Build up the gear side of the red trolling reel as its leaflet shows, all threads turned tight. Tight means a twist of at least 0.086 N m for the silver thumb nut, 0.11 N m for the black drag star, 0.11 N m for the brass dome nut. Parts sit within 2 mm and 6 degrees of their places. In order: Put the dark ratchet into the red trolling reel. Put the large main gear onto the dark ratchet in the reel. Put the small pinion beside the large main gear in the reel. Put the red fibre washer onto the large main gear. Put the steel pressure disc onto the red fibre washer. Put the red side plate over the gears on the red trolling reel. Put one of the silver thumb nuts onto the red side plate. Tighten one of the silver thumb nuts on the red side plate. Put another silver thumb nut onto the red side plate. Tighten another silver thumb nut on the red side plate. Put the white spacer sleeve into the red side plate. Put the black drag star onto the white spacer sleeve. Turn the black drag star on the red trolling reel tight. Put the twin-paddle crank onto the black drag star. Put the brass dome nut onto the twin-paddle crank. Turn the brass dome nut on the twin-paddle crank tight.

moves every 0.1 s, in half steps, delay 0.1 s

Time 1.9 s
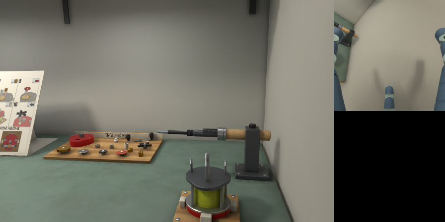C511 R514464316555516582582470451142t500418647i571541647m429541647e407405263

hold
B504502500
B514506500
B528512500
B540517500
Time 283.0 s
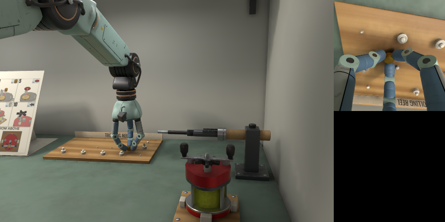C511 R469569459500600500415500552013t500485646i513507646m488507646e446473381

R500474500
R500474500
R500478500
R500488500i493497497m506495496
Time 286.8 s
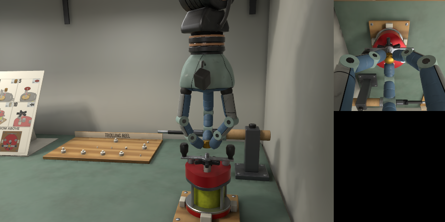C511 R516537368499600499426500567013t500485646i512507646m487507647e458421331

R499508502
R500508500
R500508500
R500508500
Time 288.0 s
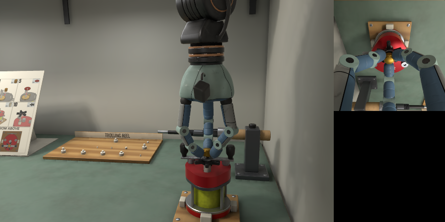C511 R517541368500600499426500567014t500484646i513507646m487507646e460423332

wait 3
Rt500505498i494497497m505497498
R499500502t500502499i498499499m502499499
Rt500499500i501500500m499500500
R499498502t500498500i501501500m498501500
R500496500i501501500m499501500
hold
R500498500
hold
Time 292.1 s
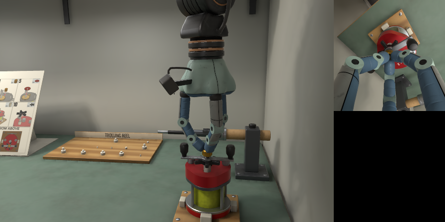C511 R517539368501600500496500600003t500491646i509506646m492505646e459422331

R497510501501608503500t500506498i490494495m509495495
R497510501502608501500t500507497i489493494m510494494
R497508501502608501500i488493493m511493493
R497508501501606503500t500508496i488492492m512493492
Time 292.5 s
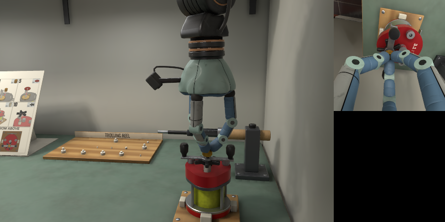C511 R517539368500600500570500571003t500492646i509506647m491505647e459422331

R497508501501606503500t500509495i487491491m514492491
R497508501500608500500t500510495i486490491m515492491
R499508502500606500500t500510494i485490490m516491490
R499508502502606501500t500511494i484489489m517491489
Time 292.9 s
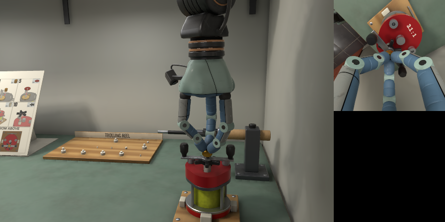C511 R517539368500600499600500499003t500492645i508506647m491505646e459422331

R499510502502606501500
R499510502502606501500
R499510502502608501500
R499508502502606501500
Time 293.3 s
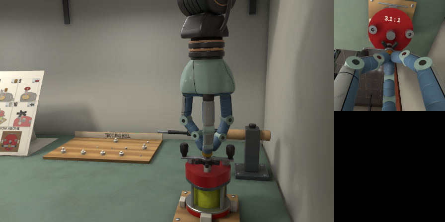C511 R517539368500600500569500428003t500492645i508506647m491505646e459422331

R499510502502606501500
R499510502500606500500
R499510502500606500500
R499510502502606501500
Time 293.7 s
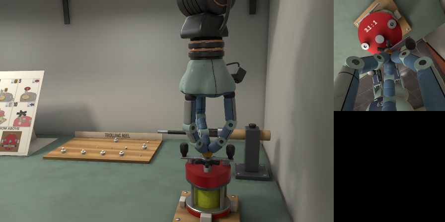C511 R517539368500600499497499400003t500492645i508506647m491505646e459422331

R499508502502608501500
R499508502502602501500
R499508502500562500500
R499508502500522500500
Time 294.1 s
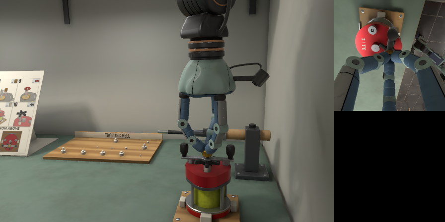C511 R517539368500600500436500424003t500492645i508506647m491505646e459422331

hold
hold
R499500502t500510495i486490491m515492491
R499498502499494502500t500503498i493495495m507496495
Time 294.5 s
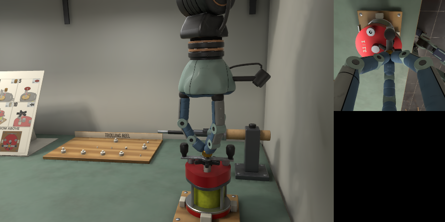C511 R517539368500600500434500425002t500493645i508506647m491505646e459422331

R499500502500456500500t500495501i501500499m499501499
R500500500500414500500t500492502i504501500m495503501
R500500500500396500500t500492502i505501500
R500500500498392499500
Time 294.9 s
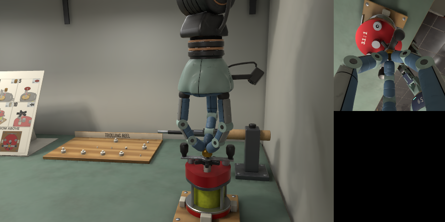C511 R516539368500600500482500402011t500486647i511507646m489507646e459422331

R500500500498392499500i502501500m498501500
R500500500500392500500
R500500500500390500500
R500500500498394499500
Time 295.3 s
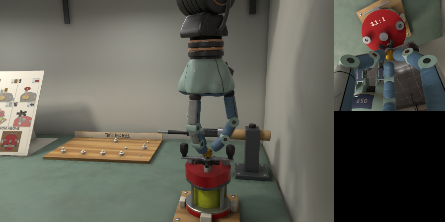C511 R516539368500600500560500420014t500484647i513508646m487507646e459422331

R500500500498394499500
R500500500499392502500
R500500500499394502500
R502500501498390499500
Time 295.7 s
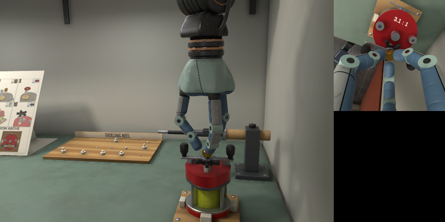C511 R516539368499600500599500487015t500484647i513508646m487508646e459422331

R500500500498392499500
R500500500500394500500
R500500500500390500500
R500500500498390499500
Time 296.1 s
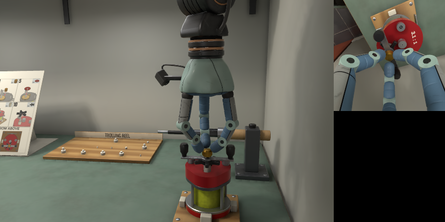C511 R517539368500600500577500564015t500484647i513508646m487508646e459422331

R500500500498392499500
R500500500500394500500
R500500500500394500500
R500502500498392499500
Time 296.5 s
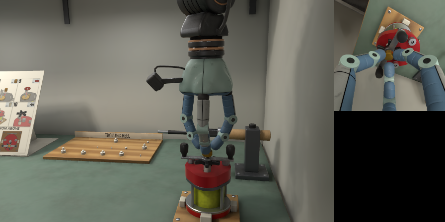C511 R516539368500600500506500600015t500484647i513508646m487508646e459422331

R500502500498392499500
R500500500498392499500
R500498500498392499500
R500500500498394499500
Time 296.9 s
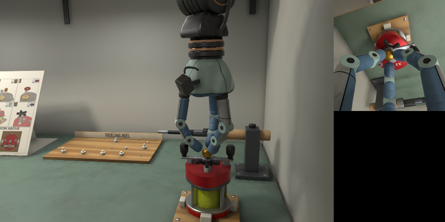C511 R517539368500600500432500573015t500484647i513508646m487508646e459422331

R500500500500392500500
R500500500500392500500
R500500500498392499500
R500500500498400499500
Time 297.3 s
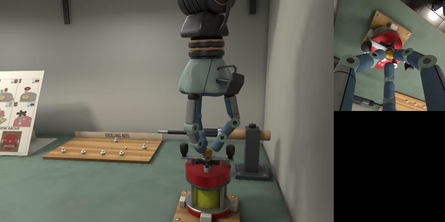C511 R517539368500600500400500500015t500484647i513508646m487508646e459422331

R500500500500438500500
R500500500500478500500
hold
hold
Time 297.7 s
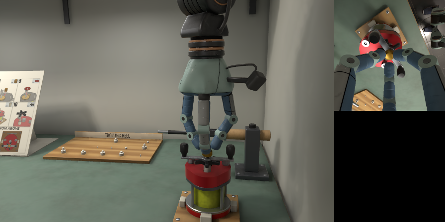C511 R516539368500600500404500472015t500484647i513508646m487508646e459422331

Rt500506500i496498500m504498500
R500502500
R500502500500506500500t500506500i496498500m504498500
R500502500500516500500t500501500i496497500m504498500
R500504500500542500500i501500500m504498500
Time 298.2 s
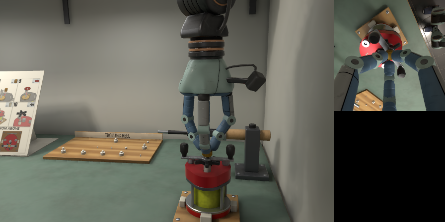C511 R517539368500600500403500476006t500489647i510506647m490506647e459422331

R498506499500576500500t500500499m502499500
R498508499502598501500t500507497i493497496m505496496
R500508500502606501500t500508497i491496496m505496496
R499508497501608503500t500508497
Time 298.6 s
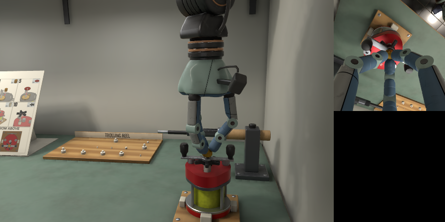C511 R517539368500600500406500533005t500490647i510505646m493505646e459422331

R498508499501608503500m506496496
R498508499499608502500
R497510501499608502500
R497510501502608501500t500506497i491495495m508494495
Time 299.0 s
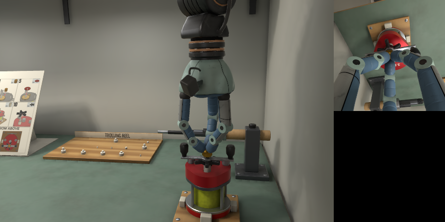C511 R517539368500600499459501591003t500492646i509505646m492506646e459422331

R497508501502608501500t500507496i490494494m509494494
R497508501501606503500t500508496i489494494m510493494
R497510501501606503500t500509496i488493493m511493493
R497510501502608501500t500510495i487492492m512492492
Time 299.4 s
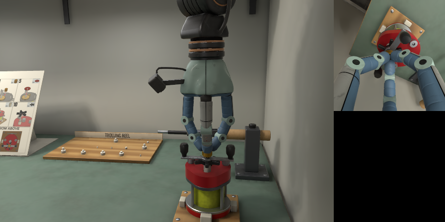C511 R517539368500600499537500593003t500492646i509505646m492506646e459422331

R497508501502608501500i486492491m513491491
R499508502502606501500t500511494i485491490m515491490
R499510502502608501500t500512494i484490490m516490490
R499510502502608501500
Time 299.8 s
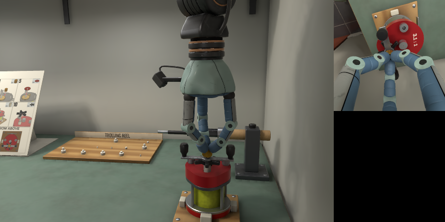C511 R517539368500600500593500538003t500492646i509505646m492506646e459422331

R499510502501606503500
R499510502501606503500
R499510502502608501500
R499510502500606500500
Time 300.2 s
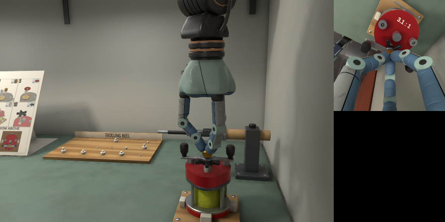C511 R517539368500600500592500460003t500493646i509506647m492506646e459422331

R499510502500608500500
R499510502502606501500
R500510500502608501500
R500510500502606501500
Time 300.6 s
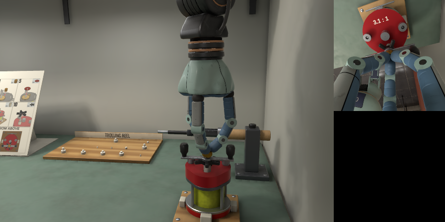C511 R516539368500600500535500406003t500493646i509506647m492506646e459422331

R500510500500608500500
R500510500500606500500
R500510500502608501500
R500508500502584501500
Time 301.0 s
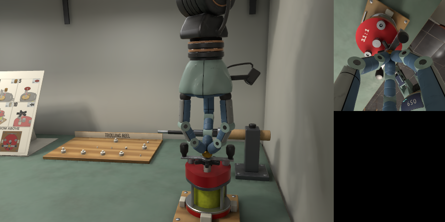C511 R517539368500600500457500410003t500493646i510505647m492506646e459422331

R500508500499540502500
hold
hold
R500500500
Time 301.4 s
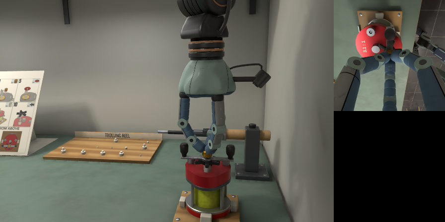C511 R517539368500600500434500425003t500493646i510505647m492506646e459422331

R500498500500494500500t500507495i488493492m511492492
R500500500500456500500t500499498i497498497m502498497
R500502500500414500500t500492501i504503500m495502500
R501502503500394500500t500491502i505503501m493503502
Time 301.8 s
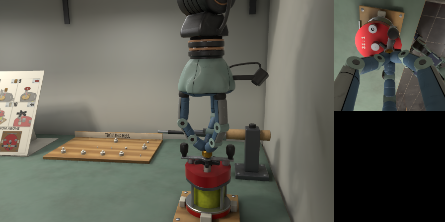C511 R516539368500600500462500408002t500491645i509505645m493505645e459422331

R499502502498392499500t500494502i506503502
R500500500498392499500i503502501
R500500500500392500500
R500500500500392500500
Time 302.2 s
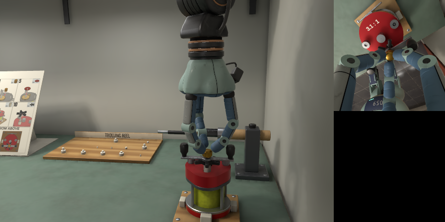C511 R516539368500600499542500409014t500485647i513508647m487507647e459422331

R501500498500394500500
R500500500498392499500
R500500500498394499500
R500500500500392500500
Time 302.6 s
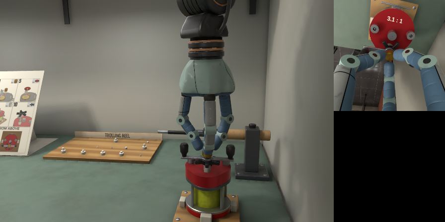C511 R516539368500600499595500468014t500485647i514508647m487507647e459422331

R500500500500394500500
R500500500498394499500
R500500500498394499500
R500500500498392499500
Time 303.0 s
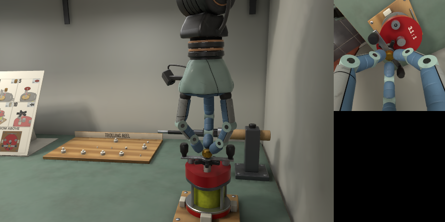C511 R517539368500600500589500546014t500485647i514508647m487507647e459422331

R500500500497392501500
R500500500499392502500
R500502500500392500500
R500500500498394499500
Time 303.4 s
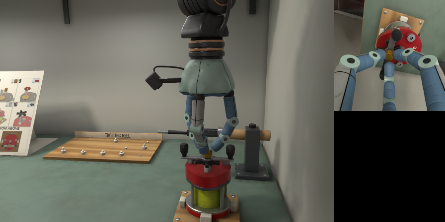C511 R517539368500600500527500596014t500485647i514508647m487507647e459422331

R500500500498392499500
R500500500500392500500
R500500500500394500500
R500500500498394499500
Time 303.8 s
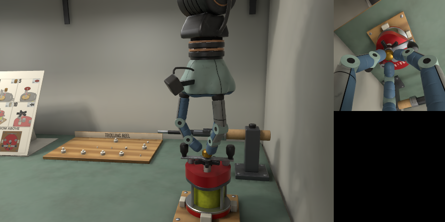C511 R516539368500600500448500586014t500485647i514508647m487507647e459422331

R500500500498392499500
R500500500500390500500
R500500500500392500500
R500500500498392499500
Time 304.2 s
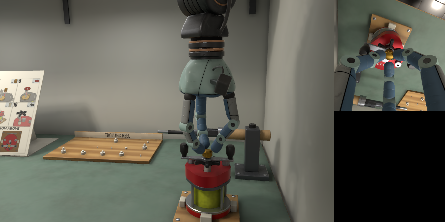C511 R516539368500600500402500520014t500485647i514508647m487507647e459422331

R500500500498400499500
R500500500500438500500
hold
hold
